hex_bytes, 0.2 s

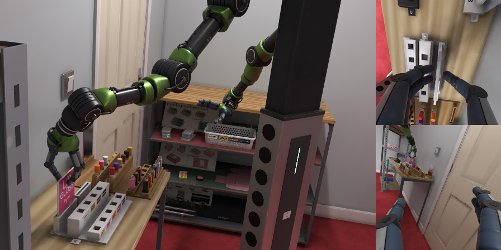R 163 591 2065, -77 -1 -63, -57 -43 70, 126, tips 0 -75 146, 12 74 147, -12 74 147. L -302 553 1102, 6 100 -1, -99 6 15, 17, tips 0 17 145, 12 -17 146, -12 -17 146. Base. Camera 705, 3 31 95, 100 -10 0

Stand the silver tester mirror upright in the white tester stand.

8008008008008008000008008008008008008008008008007F57FC767800800800DCF800800800800800800800800800800800800
